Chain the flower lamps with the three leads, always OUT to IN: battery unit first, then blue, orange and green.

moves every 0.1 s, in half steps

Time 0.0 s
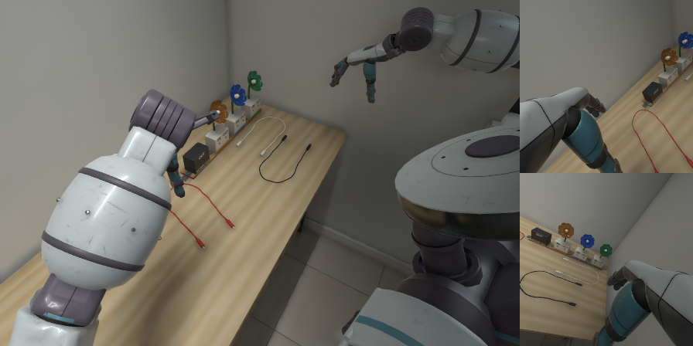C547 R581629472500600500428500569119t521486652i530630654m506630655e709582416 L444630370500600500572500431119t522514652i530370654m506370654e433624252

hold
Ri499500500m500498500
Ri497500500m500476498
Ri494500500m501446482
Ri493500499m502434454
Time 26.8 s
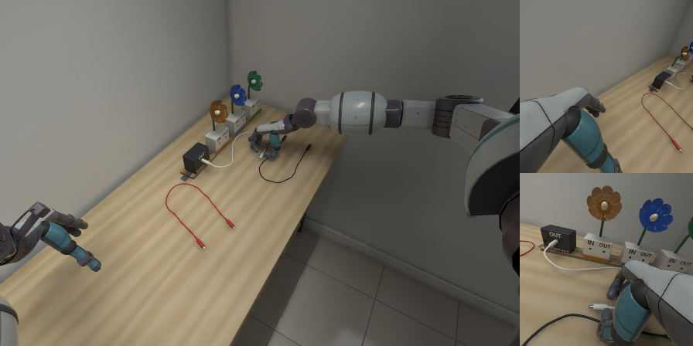C547 R508700465479594474423500563011t524536633i526581635m509554592e645622426 L405655336545588513561480423119t522514652i530370654m506370654e446606206

Ri500500501
R501506497500490500500
R498502494500472500500t499497501
R494500492500456500500i500500501
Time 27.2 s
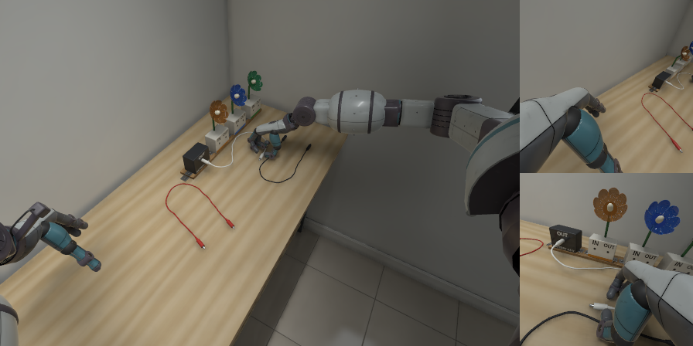C547 R508699465483595473416500554012t524535633i526581635m509554592e644621427 L405655336545588513561480423119t522514652i530370654m506370654e446606206

R492500491500450500500t499497501
R491502494500460500500t500503500i500497500
R495504496498478501500t500504500i500495500
R499506498i500495500
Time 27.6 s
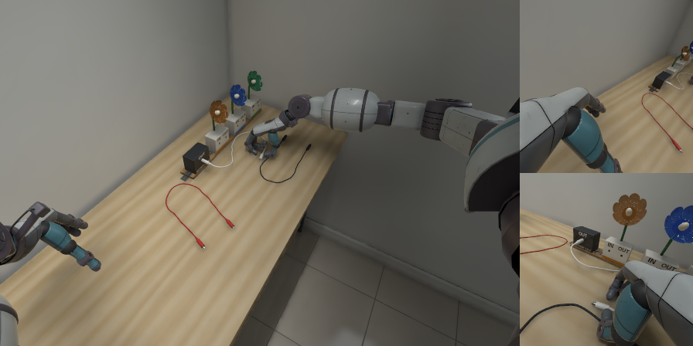C547 R507699463489595469406500533009t524537633i526577635m509554592e638625427 L404655336545588513561480423119t522514652i530370654m506370654e446606206

Rt500503500i501495500
Ri501495500
Rt500502500i501495500
Rt500503500i501495500
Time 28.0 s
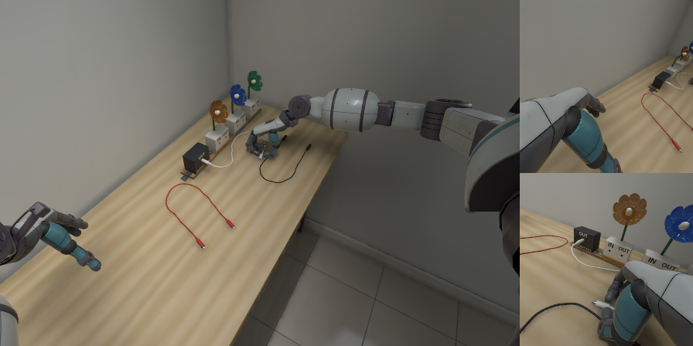C547 R507700463489594469406500533003t524539633i527571636m509554592e638625427 L405655336545588513561480423119t522514652i530370654m506370654e446606206

Rt500504501i500495500
Ri500495500
Rt500499501i500499500
Rt500507497i501493496m500500499
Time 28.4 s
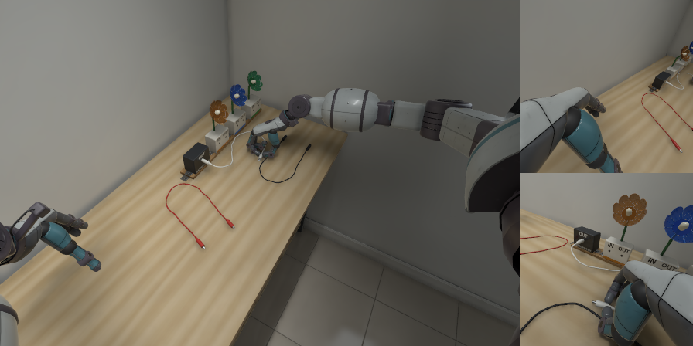C547 R507699463489594469406500533000t525541633i527568636m509554592e638625427 L405655336545588513561480423119t522514652i530370654m506370654e446606206

Rt501514494i503487492m500500496
Rt502519491i504482489
Rm500500496
R500504500t502519491m500500496
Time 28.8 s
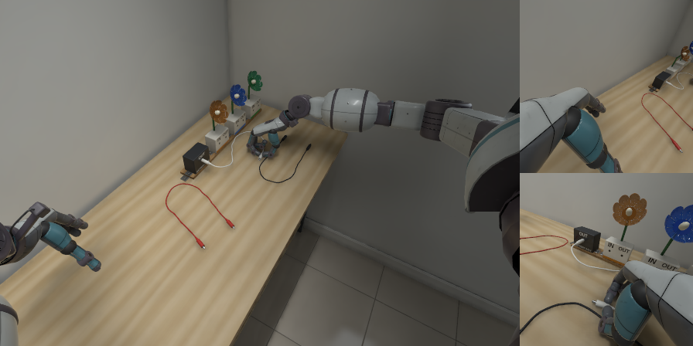C547 R507699463489594469406500533000t524542633i528566635m509554588e638625427 L405655336545588513561480423119t522514652i530370654m506370654e446606206

R500500500m500500496
R500488500m500500496
R499468503500502500500i504483489m500500496
R499452506501512497500t502515493i503485492m500500496
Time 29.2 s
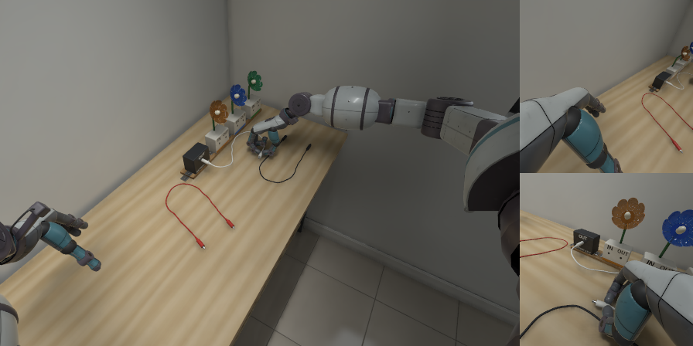C547 R507696464489594469406500534000t524543633i528567635m509554582e639624427 L404655336545588513561480423119t522514652i530370654m506370654e446606206

R499450513498530494500t501511495i502489494m500500496
R499462517497548492500t501510496i502490495m500500497
R498472523496560491500t502512494i503489493m500501498e514500496
R498480526495566489500t502515493i503486491e504532485
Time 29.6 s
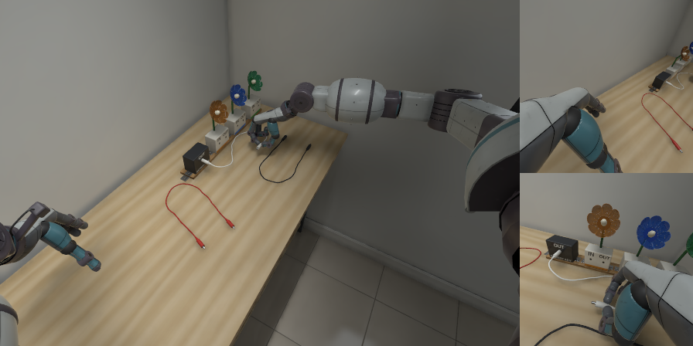C547 R506688467484594471423506563000t524542633i531566636m509555579e642618429 L405655336545588513561480423119t522514652i530370654m506370654e446606206

R497486528493572490500t503517492i502484490e493540486
R497488531493576490500t503519490i500483489m500501500
R496490529493576490500t503519490i503482488
R496492527492576491500
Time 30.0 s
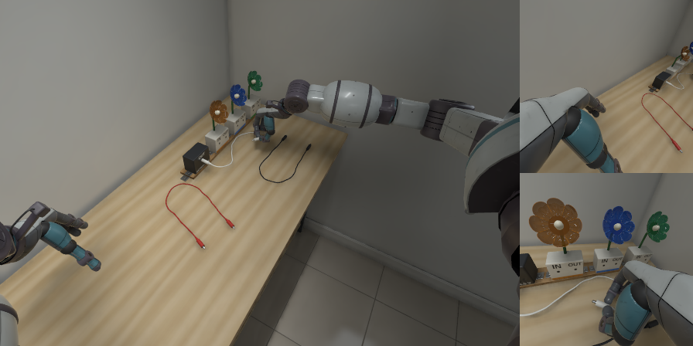C547 R506686473476594475464515592000t524543633i527567636m509556578e639625426 L405655336545588513561480423119t522514652i530370654m506370654e446606206

R496496527490574492500
R496500527488574493500
R496502527487574494500
R495508525488574496500
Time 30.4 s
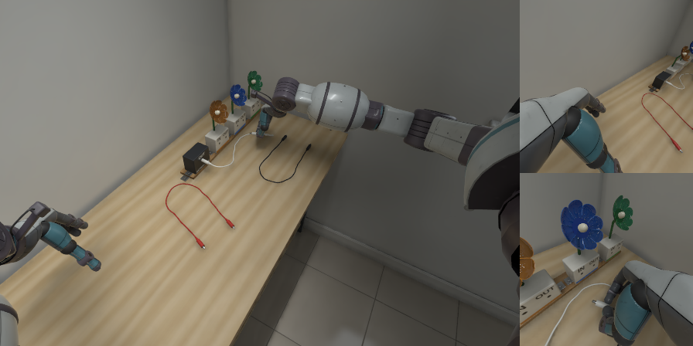C547 R505685479467593481514525596000t524543633i527567636m509556578e629633424 L405655336545588513561480423119t522514652i530370654m506370654e446606206

R489512527489568498500e427534488
R481516525491556497500e424528490
R469516525493534497500e426518494
R466516520498516497500
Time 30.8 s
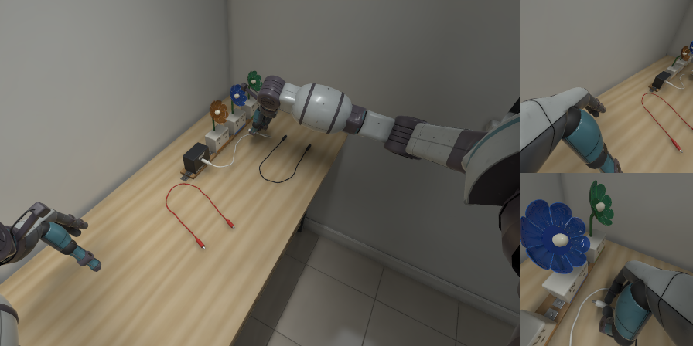C547 R500688485462592487544530584000t524543633i527567636m509556578e616639423 L405655336545588513561480423119t522514652i530370654m506370654e446606206

R477508513501506497500
hold
Rt503518490i504483488
Rt502514493i503486491m500500499
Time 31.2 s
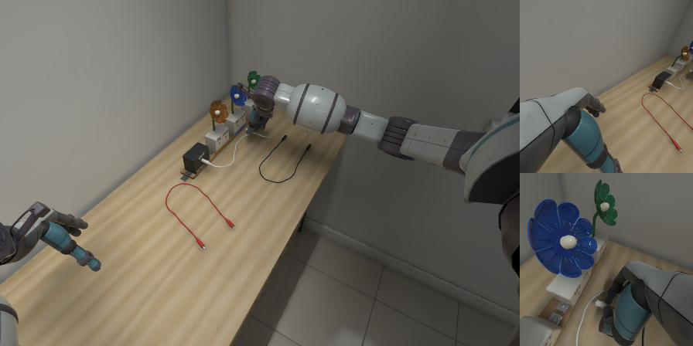C547 R498689486463592488546530584000t524543633i527567636m509556578e611640422 L405655336545588513561480423119t522514652i530370654m506370654e446606206

Rt502510496i502490494
R498502501t502509496i502491495
R490500507500502500500
R478498514
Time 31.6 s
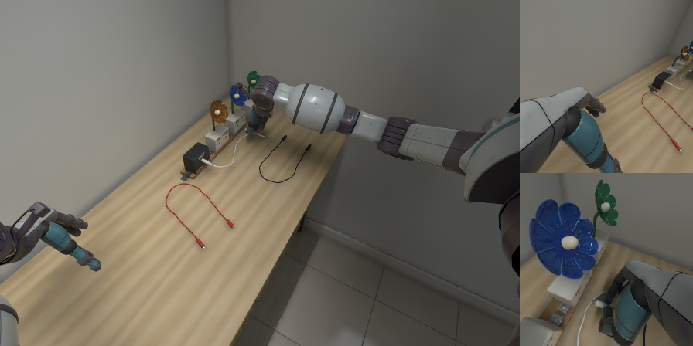C547 R497689487463592488546530584000t524543634i528567636m509556578e610640422 L405655336545588513561480423119t522514652i530370654m506370654e446606206

R474496515500504500500
R477496513499504498500
R487496509
hold
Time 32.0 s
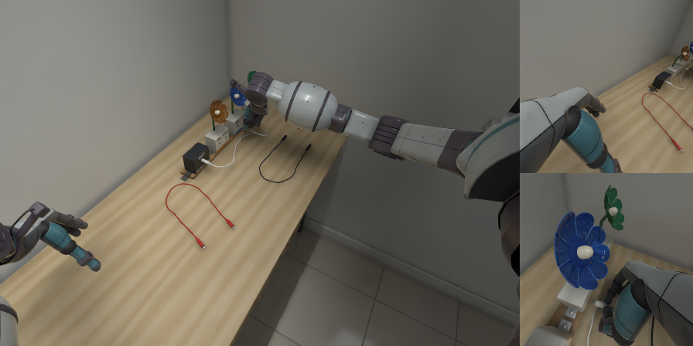C547 R493688489463592488548530582000t524543634i528567636m509556578e604639422 L404655336545588513561480423119t522514652i530370654m506370654e446606206

hold
hold
hold
R495500503500502500500
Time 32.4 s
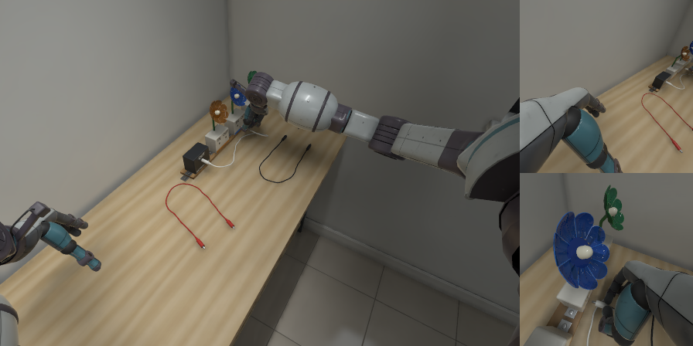C547 R493688489463592488548530582000t524543634i528567636m509556578e604639422 L405655336545588513561480423119t522514652i530370654m506370654e446606206

R492500506499504498500
R489500505
R492502503
R495500503
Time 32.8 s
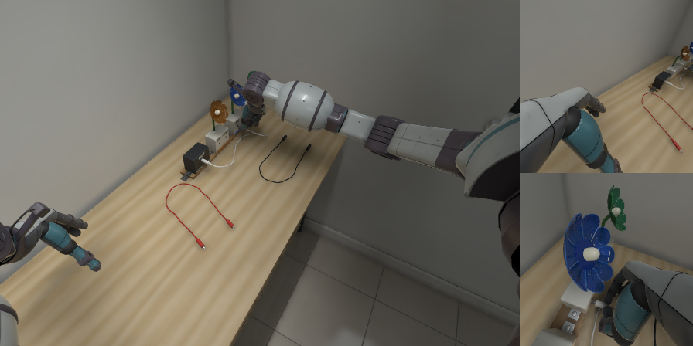C547 R492688490464593488550530581000t524543634i528567636m509556578e601639422 L404655336545588513561480423119t522514652i530370654m506370654e446606206

R495498503
R493498504
R492502503
R492502503i502490494m500500501
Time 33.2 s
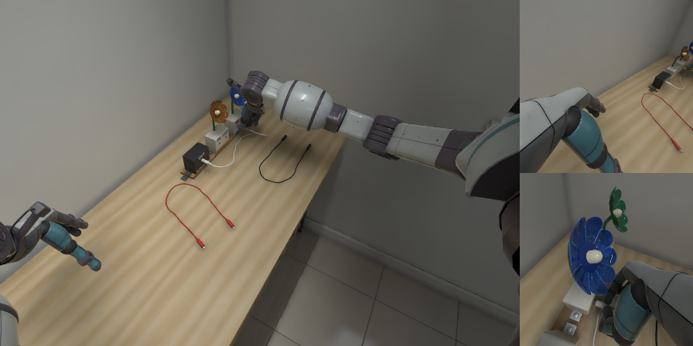C547 R491688491464593488550530581000t524543633i528567636m509556578e599639422 L405655336545588513561480423119t522514652i530370654m506370654e446606206

R492502503t502512494i502488492
R491500501t503514493i502486491
R491500501t503515493i501485490
R491502501t504517492i502483489
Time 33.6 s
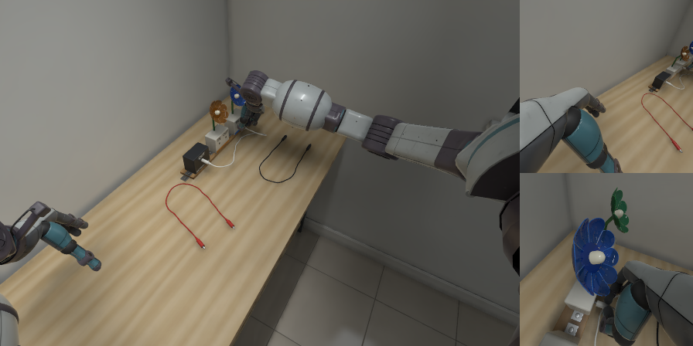C547 R490688491464593489550530581000t523543633i528567636m509556578e598639422 L405655336545588513561480423119t522514652i530370654m506370654e446606206

Rt505519490i504482487
R491502501
R491502501
R489502502
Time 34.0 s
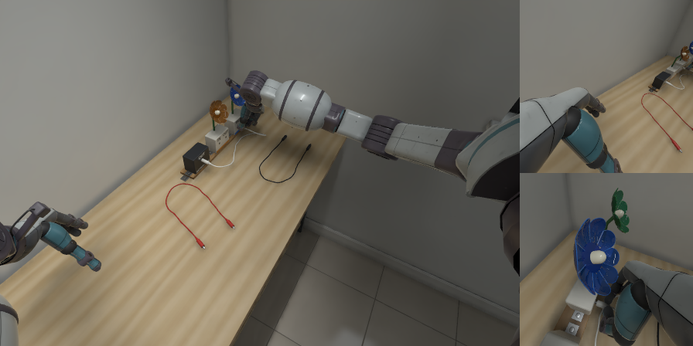C547 R490688491464593489550530581000t523543633i527567636m509556578e598639422 L405655336545588513561480423119t522514652i530370654m506370654e446606206

hold
R491502504
R489502505
hold
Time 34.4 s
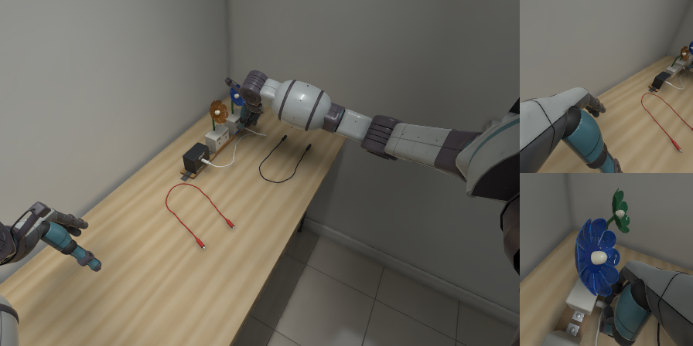C547 R489688491464592489550530582000t523543633i527567636m509556578e598639422 L405655336545588513561480423119t522514652i530370654m506370654e446606206

R488502503
R491502504
R491502504
R491502504
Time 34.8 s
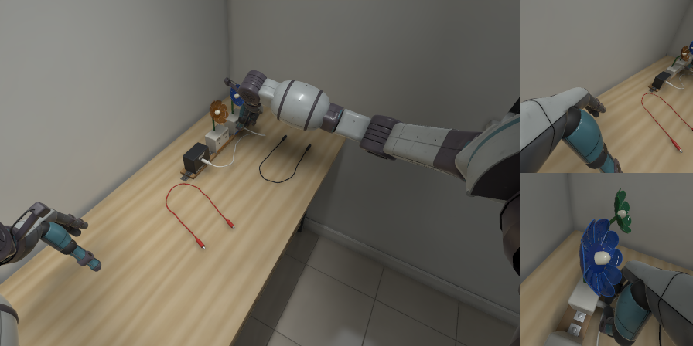C547 R489688491464593489550530582000t523543633i527567636m509556578e597639422 L405655336545588513561480423119t522514652i530370654m506370654e446606206

R489502505
hold
R487500506
hold
